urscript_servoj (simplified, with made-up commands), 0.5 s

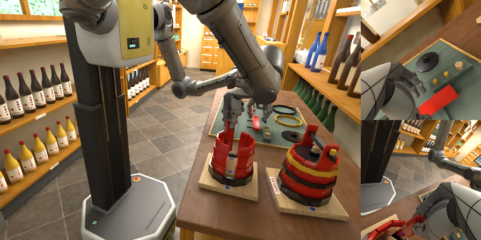R joints 95 46 -125 89 -22 49 66, 544 -102 969, 2 -2 -100, -60 80 -3, 5, tips 17 40 134, 26 61 136, 6 62 135, -11 47 60. L joints 12 13 -12 109 2 -82 26, 607 267 860, 1 -4 -100, -99 -13 0, 42, tips 14 -21 134, 26 -79 136, 7 -80 136, -11 -43 71. Torso joints 801. Base. Camera 642 -735 1267, -36 83 -43, 91 42 4
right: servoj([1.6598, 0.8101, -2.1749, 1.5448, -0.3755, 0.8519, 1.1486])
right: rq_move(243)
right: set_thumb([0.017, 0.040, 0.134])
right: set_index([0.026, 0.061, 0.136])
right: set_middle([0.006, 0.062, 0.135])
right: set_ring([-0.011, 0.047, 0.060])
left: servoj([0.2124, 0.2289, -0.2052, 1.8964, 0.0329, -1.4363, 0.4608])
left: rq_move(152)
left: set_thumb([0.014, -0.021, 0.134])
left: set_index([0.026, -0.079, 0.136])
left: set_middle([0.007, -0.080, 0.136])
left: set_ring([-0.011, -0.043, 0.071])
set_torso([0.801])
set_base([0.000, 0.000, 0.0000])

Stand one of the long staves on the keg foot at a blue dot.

right: servoj([1.6351, 0.8125, -2.1878, 1.5352, -0.3534, 0.8575, 1.1098])
right: rq_move(255)
right: set_thumb([0.015, 0.057, 0.128])
right: set_index([0.024, 0.052, 0.132])
right: set_middle([0.006, 0.054, 0.131])
left: servoj([0.1925, 0.2233, -0.2126, 1.8492, 0.0218, -1.3707, 0.4618])
left: rq_move(151)
left: set_ring([-0.011, -0.043, 0.072])
set_base([0.000, 0.000, -0.0003])
